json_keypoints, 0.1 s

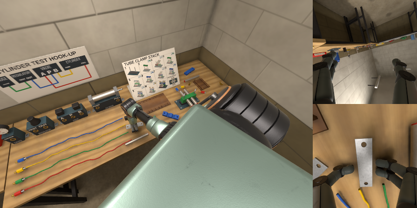R 492 -254 0, 0 0 -100, -84 54 0, 44, tips 0 -31 130, 12 30 131, -12 30 131. L 303 502 133, 63 72 -29, -65 69 30, 126, tips 0 75 145, 12 -74 147, -12 -74 147. Base. Head -47 54. Camera 102 -53 824, 40 -43 -81, -73 -68 0
{"right": {"points": [491.6, -254.3, 119.9, 518.3, -271.4, -0.1, 464.9, -236.6, 0.0], "thumb": [0.0, -31.0, 129.6], "index": [11.5, 29.7, 130.6], "middle": [-11.5, 29.9, 130.7]}, "left": {"points": [227.2, 415.9, 168.1, 255.0, 552.9, 154.8, 350.6, 451.4, 111.1], "thumb": [0.0, 75.1, 145.4], "index": [11.5, -74.1, 146.5], "middle": [-11.5, -74.1, 146.5]}, "base": [0.0, 0.0, 0.000], "head": [-0.824, 0.943]}

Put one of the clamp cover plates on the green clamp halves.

{"right": {"points": [491.5, -254.4, 119.5, 516.0, -270.1, -0.6, 467.0, -238.3, -0.5], "thumb": [0.0, -26.0, 129.6], "index": [11.5, 25.7, 130.6], "middle": [-11.5, 25.9, 130.7]}, "base": [0.1, -0.3, 0.000]}
